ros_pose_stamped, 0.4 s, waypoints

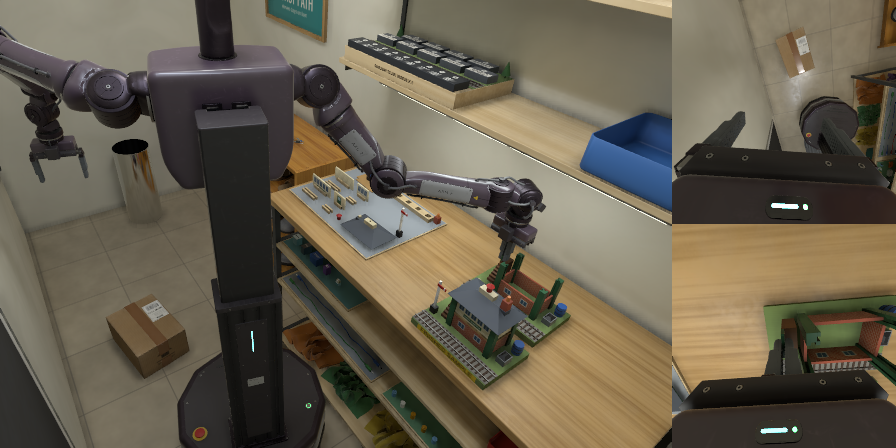R -175 -731 103, 0 0 -100, -95 -32 0, 3. L 436 461 174, 0 0 -100, 0 -100 0, 110. Base. Camera -986 87 941, 76 -28 -59, -31 -95 5
right_pose: {position: {x: -0.1750, y: -0.7310, z: 0.1025}, orientation: {x: 0.813, y: -0.583, z: 0.001, w: 0.001}}
right_gripper: {position: 0.0031}
left_pose: {position: {x: 0.4362, y: 0.4608, z: 0.1737}, orientation: {x: 1.000, y: 0.000, z: -0.001, w: 0.000}}
left_gripper: {position: 0.1100}
base: {forward: 0.0000, left: 0.0000, turn_left: 0.000}

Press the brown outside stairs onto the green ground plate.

right_pose: {position: {x: -0.1787, y: -0.7321, z: 0.0975}, orientation: {x: 0.813, y: -0.583, z: 0.001, w: 0.001}}
right_gripper: {position: 0.0002}
left_pose: {position: {x: 0.4362, y: 0.4607, z: 0.1738}, orientation: {x: 1.000, y: 0.000, z: -0.001, w: 0.001}}
